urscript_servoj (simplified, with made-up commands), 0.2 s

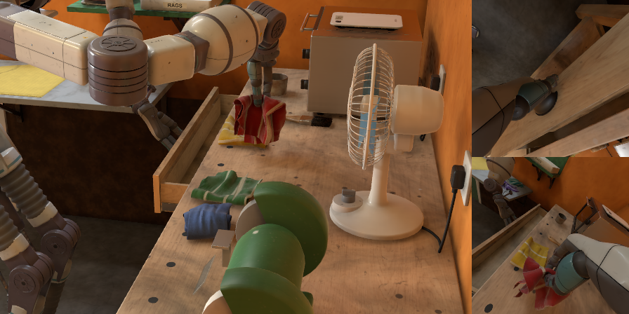R joints 104 27 -83 91 98 -65 -30, 709 76 1007, 0 -9 -100, 0 100 -9, 4, tips 23 49 151, 30 73 153, 6 75 153. L joints 69 86 -119 123 -75 -42 -37, 427 388 775, 94 -30 14, -9 15 98, 0, tips 83 -118 98, 33 -101 130, 7 -105 137. Torso joints 478. Base. Camera 956 -1598 1614, -16 89 -42, 98 18 1
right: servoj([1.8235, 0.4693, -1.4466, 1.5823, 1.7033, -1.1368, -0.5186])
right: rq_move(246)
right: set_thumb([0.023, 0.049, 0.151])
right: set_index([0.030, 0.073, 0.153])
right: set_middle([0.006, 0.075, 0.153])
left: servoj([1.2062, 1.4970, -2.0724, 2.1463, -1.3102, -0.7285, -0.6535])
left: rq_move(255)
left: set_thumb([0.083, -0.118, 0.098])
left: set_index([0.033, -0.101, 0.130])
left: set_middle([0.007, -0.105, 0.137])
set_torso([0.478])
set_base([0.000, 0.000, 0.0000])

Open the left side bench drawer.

right: servoj([1.8252, 0.4805, -1.4485, 1.6095, 1.6956, -1.1398, -0.5005])
right: rq_move(255)
right: set_thumb([0.023, 0.055, 0.149])
right: set_index([0.030, 0.067, 0.151])
right: set_middle([0.006, 0.074, 0.153])
left: servoj([1.1884, 1.5121, -2.0794, 2.1597, -1.3307, -0.7370, -0.6505])
left: set_thumb([0.084, -0.118, 0.098])
left: set_index([0.033, -0.098, 0.130])
left: set_middle([0.006, -0.103, 0.137])
set_base([0.000, 0.000, 0.0002])
